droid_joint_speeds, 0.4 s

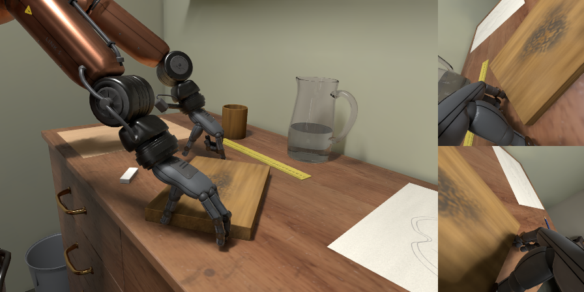R joints -59 76 -68 121 71 10 5, 463 -187 836, 0 0 -100, 61 -79 0, 81, tips 11 -10 103, 17 89 104, 3 90 105, -11 90 102. L joints -4 61 2 71 -1 28 -46, 618 42 841, -8 9 -99, -67 73 13, 61, tips 13 11 103, 11 -89 104, 5 -37 63, -9 -34 56. Torso joints 81. Camera 258 -552 1112, 53 78 -33, 84 -55 4

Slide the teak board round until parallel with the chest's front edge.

[0.72, -0.89, 0.77, 0.08, -0.37, -0.94, -0.62, 0.00, 0.004, -0.001, 0.001, 0.000, 0.000, 0.000, 0.000, 0.000, 0.000, 0.000, 0.000, 0.000, -0.24, -0.21, -0.22, 0.53, 0.06, -0.41, 0.37, 0.24, 0.000, 0.000, 0.000, 0.000, 0.000, 0.000, 0.000, 0.000, 0.000, 0.000, 0.000, 0.000, -0.001]
